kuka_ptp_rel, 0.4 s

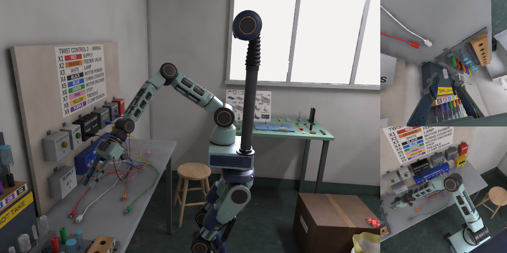R joints 1 52 45 98 -36 1 -10, 562 463 177, 32 69 -65, -91 42 0, 27. Torso joints 381. Base. Camera 44 1430 744, 11 -95 -30, -99 -12 2

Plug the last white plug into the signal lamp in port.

PTP_REL {A1 2.75, A2 15.22, A3 4.03, A4 -8.78, A5 -6.60, A6 2.44, A7 -7.97}
